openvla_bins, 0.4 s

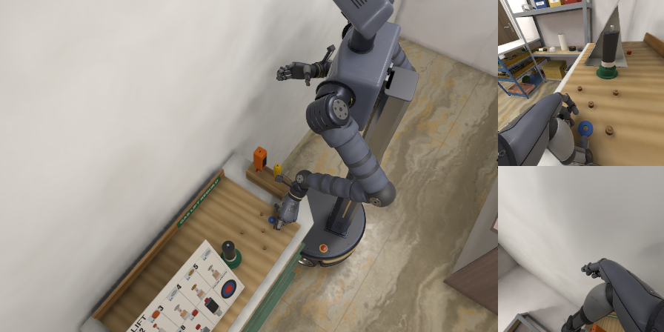R 177 -345 1500, -35 64 -69, -91 -40 9, 96, tips 15 -12 123, 21 106 124, 4 106 125, -13 107 122, -28 104 102. L 102 216 1572, -48 41 78, 8 -86 50, 28, tips 16 -18 106, 16 -77 108, 6 -44 74, -10 -40 66, -22 -39 59. Camera 1500, -2 -51 -86

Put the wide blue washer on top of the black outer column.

128 128 128 128 128 128 255 128 128 128 128 128 128 128 128 128 128 128 128 128 128 128 126 136 142 128 128 128 73 128 128 128 128 128 128 128 128 128 128 128 128 128 128 128
